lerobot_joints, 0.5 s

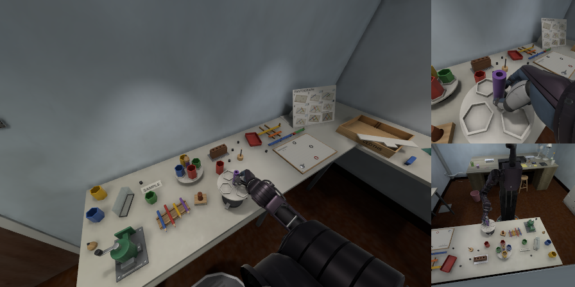R joints -25 34 10 132 6 -64 89, 390 -310 161, 51 30 -80, 52 -85 1, 9, tips 14 24 104, 13 53 105, 5 38 53, -8 36 47, -19 35 43. Torso joints 762. Base. Head -31 42. Camera 122 -46 710, 64 -38 -67, -51 -86 0
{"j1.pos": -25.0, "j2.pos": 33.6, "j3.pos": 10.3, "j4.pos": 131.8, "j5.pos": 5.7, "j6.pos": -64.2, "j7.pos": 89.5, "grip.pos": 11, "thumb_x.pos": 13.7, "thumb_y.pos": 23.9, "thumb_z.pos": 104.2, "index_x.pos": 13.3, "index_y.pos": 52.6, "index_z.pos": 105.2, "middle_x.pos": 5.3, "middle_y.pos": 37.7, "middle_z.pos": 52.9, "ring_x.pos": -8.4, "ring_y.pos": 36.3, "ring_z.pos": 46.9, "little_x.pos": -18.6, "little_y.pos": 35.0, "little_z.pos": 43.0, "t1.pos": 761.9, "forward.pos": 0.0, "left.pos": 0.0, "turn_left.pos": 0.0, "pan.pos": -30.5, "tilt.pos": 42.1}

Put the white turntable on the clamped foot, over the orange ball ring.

{"j1.pos": -25.4, "j2.pos": 29.1, "j3.pos": 6.6, "j4.pos": 121.5, "j5.pos": -0.3, "j6.pos": -52.7, "j7.pos": 89.5, "grip.pos": 0, "thumb_x.pos": 14.7, "thumb_y.pos": 39.9, "thumb_z.pos": 99.2, "index_x.pos": 15.7, "index_y.pos": 36.3, "index_z.pos": 99.2, "middle_x.pos": 5.3, "middle_y.pos": 37.2, "middle_z.pos": 53.5, "ring_x.pos": -8.4, "ring_y.pos": 36.5, "ring_z.pos": 46.5, "little_x.pos": -18.3, "little_y.pos": 35.1, "little_z.pos": 43.1, "t1.pos": 762.1, "forward.pos": -0.1, "left.pos": 0.2, "turn_left.pos": 0.0, "pan.pos": -30.5, "tilt.pos": 42.1}
